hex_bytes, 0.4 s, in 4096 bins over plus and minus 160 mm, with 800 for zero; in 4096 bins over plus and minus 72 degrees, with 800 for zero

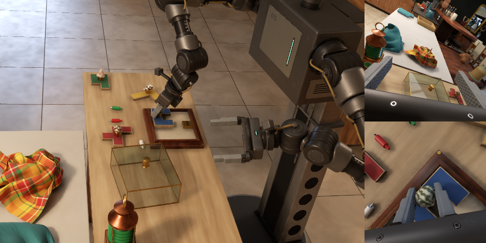R 54 1119 1624, -37 91 17, 42 0 91, 31. L 208 876 1164, -98 18 -2, -7 -27 96, 110. Base. Camera 1175, 8 58 81, 99 -13 0

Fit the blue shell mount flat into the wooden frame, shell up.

7F07FE844800800800FFF800800800800800800000800800800
